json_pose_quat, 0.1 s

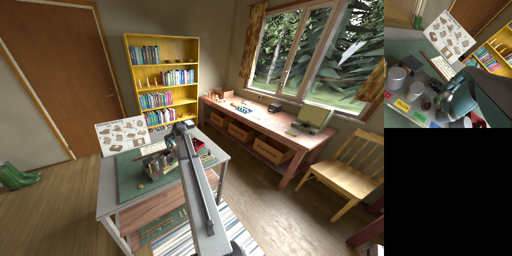R 704 -226 196, 0 0 -100, 100 9 0, 16, tips 14 30 122, 24 59 122, 6 63 123, -8 28 64, -17 31 56. Base. Camera 24 114 797, 67 -54 -51, -63 -78 0
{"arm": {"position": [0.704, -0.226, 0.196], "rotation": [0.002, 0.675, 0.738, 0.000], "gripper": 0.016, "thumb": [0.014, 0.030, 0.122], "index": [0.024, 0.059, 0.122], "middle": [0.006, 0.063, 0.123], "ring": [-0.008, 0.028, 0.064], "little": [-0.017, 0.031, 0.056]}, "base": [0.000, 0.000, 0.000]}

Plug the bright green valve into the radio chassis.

{"arm": {"position": [0.704, -0.225, 0.166], "gripper": 0.001, "thumb": [0.016, 0.045, 0.117], "index": [0.023, 0.054, 0.120], "middle": [0.005, 0.054, 0.120], "ring": [-0.008, 0.028, 0.063], "little": [-0.016, 0.031, 0.057]}}
